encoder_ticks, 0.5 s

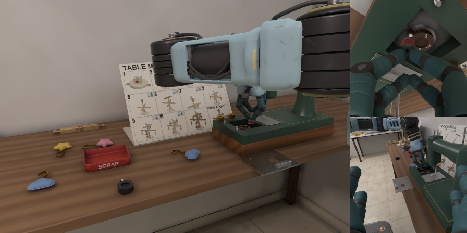R joints -7 44 38 102 -45 99 -147, 369 -337 265, 19 98 -7, 98 -20 -9, 112, tips 19 -66 131, 19 66 131, -19 66 131, -19 -66 131. L joints 83 30 -86 99 77 -73 -68, 511 19 114, 23 -26 -94, 74 67 0, 2, tips 19 8 131, 19 -10 132, -19 -4 131, -19 7 130. Torso joints 614. Camera -162 516 370, 90 -31 -31, -33 -94 -2
1966,2551,2485,3204,1536,3179,370,112,19,-66,131,19,66,131,-19,66,131,-19,-66,131,2995,2392,1074,3176,2922,1220,1270,2,19,8,131,19,-10,132,-19,-4,131,-19,7,130,614

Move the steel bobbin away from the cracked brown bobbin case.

1966,2551,2485,3204,1536,3179,370,112,19,-66,131,19,66,131,-19,66,131,-19,-66,131,2993,2422,1045,3276,2894,1228,1349,0,19,-3,126,19,7,123,-19,9,123,-19,-5,123,615
